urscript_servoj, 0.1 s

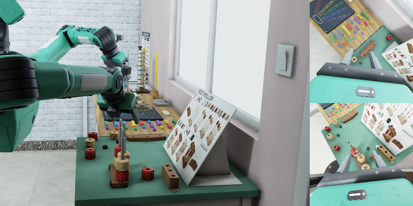R joints 121 59 -114 130 -72 38 -5, 484 -116 220, 25 67 -70, 94 -35 0, 68. L joints 145 63 -120 131 86 -101 -76, 468 368 294, 40 41 -82, 71 -70 0, 51. Torso joints 498. Camera 499 -1319 523, 6 98 -20, 100 -6 3
servoj([2.1184, 1.0320, -1.9837, 2.2623, -1.2567, 0.6561, -0.0839]) # right
rq_move(98) # right
servoj([2.5235, 1.1070, -2.0970, 2.2928, 1.4986, -1.7543, -1.3311]) # left
rq_move(138) # left
set_torso([0.498])

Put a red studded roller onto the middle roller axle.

servoj([2.2239, 0.9081, -2.0344, 2.3308, -1.4912, 0.5872, 0.3440]) # right
servoj([2.5213, 1.1095, -2.0989, 2.2956, 1.4947, -1.7518, -1.3295]) # left
set_torso([0.500])
